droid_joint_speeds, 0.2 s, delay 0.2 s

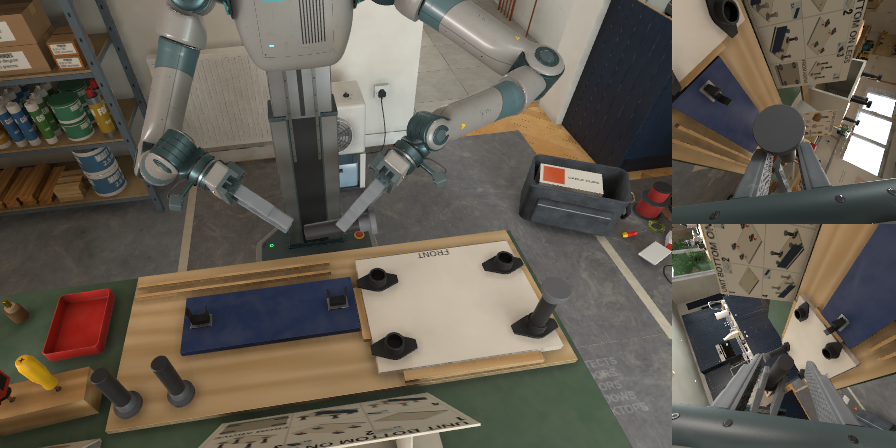R joints 24 25 -17 118 63 -70 -82, 620 -75 1123, 46 77 -45, -61 -9 -79, 64. L joints 61 47 -78 116 53 -28 -45, 634 43 1112, 47 -75 -46, 60 -11 79, 31. Torso joints 874. Base. Camera 1227 -32 1749, -68 7 -73, 13 99 -3

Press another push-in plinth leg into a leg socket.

[0.27, 0.20, -0.21, -0.24, -0.04, -0.14, -0.46, 0.50, 0.37, -0.14, -0.30, -0.23, 0.22, -0.26, -0.63, 1.00, 0.000, 0.000, 0.000, 0.00]
